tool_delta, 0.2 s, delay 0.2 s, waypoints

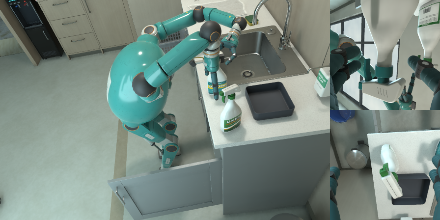R 75 704 772, 0 100 0, -6 0 100, 126, tips 0 -75 146, 12 74 147, -12 74 147. L 148 827 1078, -55 36 -75, 80 0 -59, 68, tips 0 42 146, 12 -43 147, -12 -43 147. Camera 1933, -12 73 68, 99 17 0

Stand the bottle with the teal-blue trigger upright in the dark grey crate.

R500500500 L500501534500500500490t500498500i500510499m500510499
